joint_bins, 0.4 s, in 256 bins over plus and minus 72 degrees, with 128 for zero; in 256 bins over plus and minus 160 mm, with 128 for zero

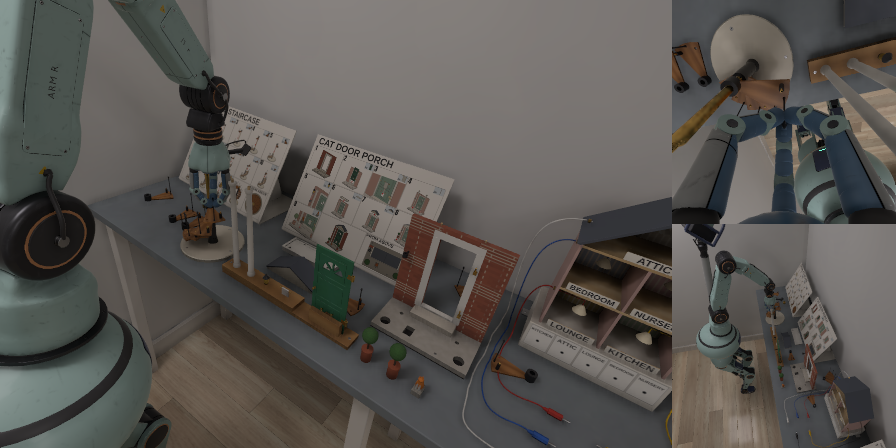R joints -14 7 125 -1 39 149, 347 93 973, 0 2 -100, -71 -71 -2, 0, tips 0 -8 145, 7 4 146, -7 4 146. Torso joints 270. Base. Camera -152 -559 1418, 73 44 -52, 57 -82 10

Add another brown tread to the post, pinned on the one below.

128 129 128 128 127 128 0 128 128 128 128 128 128 128 128 128 128 128 128 128
